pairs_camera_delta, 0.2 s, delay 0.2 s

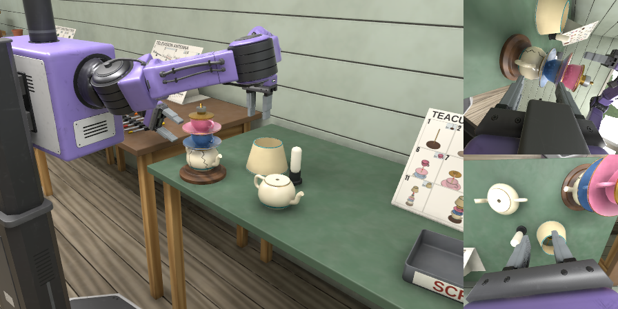R 83 -126 1200, 1 92 40, -80 -24 55, 44. L -191 -84 1339, 78 56 -29, 34 -76 -56, 66. Base. Camera 594, 0 -92 -40

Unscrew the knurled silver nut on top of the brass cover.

R: position x=-81 y=-46 z=-6 rotation rx=-0.3 ry=+49.0 rz=+21.7 | L: position x=+0 y=+0 z=+0 | base forward=+0 left=+0 turn_left=+0.0
